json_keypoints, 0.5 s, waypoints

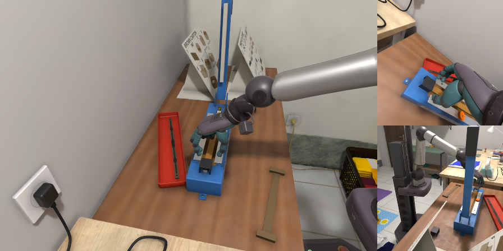R 558 -164 114, 3 -3 -100, 97 -23 4, 43, tips 15 18 124, 24 76 126, 6 76 126, -10 41 65, -21 39 59. Base. Camera 607 360 596, 1 -81 -59, -100 1 -4
{"arm": {"points": [554.3, -160.8, 234.0, 527.2, -156.5, 113.0, 588.7, -171.3, 115.3], "thumb": [14.8, 17.9, 124.4], "index": [24.2, 76.1, 125.5], "middle": [6.3, 76.3, 125.7], "ring": [-9.9, 41.0, 64.8], "little": [-21.1, 38.7, 58.9]}, "base": [0.0, 0.0, 0.000]}

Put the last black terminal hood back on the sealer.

{"arm": {"points": [449.4, -317.7, 236.0, 415.9, -337.5, 118.2, 477.8, -351.7, 120.1], "thumb": [14.6, 17.7, 124.4], "index": [24.2, 76.2, 125.5], "middle": [6.3, 76.2, 125.7], "ring": [-9.9, 40.0, 65.8], "little": [-21.1, 38.7, 59.4]}, "base": [-0.1, -0.1, 0.000]}
